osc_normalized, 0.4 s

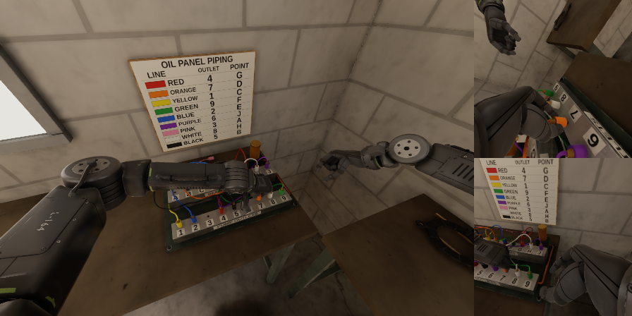R 497 -265 178, -20 57 -80, 97 21 -9, 16, tips 13 19 104, 13 59 105, 5 36 63, -8 33 56, -18 33 50. L 493 -78 70, 27 7 -96, -31 95 -2, 4, tips 12 -28 104, 13 -50 106, 6 -38 53, -9 -36 47, -19 -35 42. Base. Head 0 42. Camera 138 -2 569, 74 0 -67, 0 -100 0

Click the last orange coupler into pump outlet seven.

[0.000, 0.000, 0.000, 0.000, 0.000, 0.000, 0.59, 0.000, 0.000, 0.000, 0.000, 0.000, 0.000, 0.000, 0.000, 0.000, 0.000, 0.000, 0.000, 0.000, 0.000, 0.000, -0.010, 0.010, -0.049, 0.000, 0.000, 0.000, 1.00, -0.001, -0.001, -0.007, 0.000, 0.000, 0.000, 0.000, 0.000, 0.000, 0.000, 0.000, 0.000, 0.000, 0.000, 0.000, 0.000, 0.000, 0.000, 0.000, 0.000]
